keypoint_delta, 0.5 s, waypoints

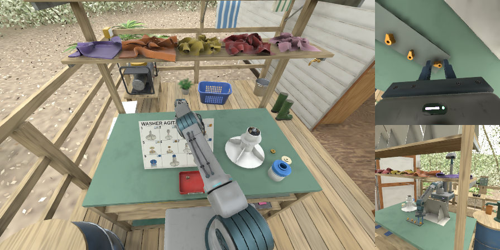R -45 792 741, -1 100 0, -70 -1 -71, 31. Base. Camera 825, 0 71 70, 100 0 0

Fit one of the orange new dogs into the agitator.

R500500500479501479522501522 B500500500
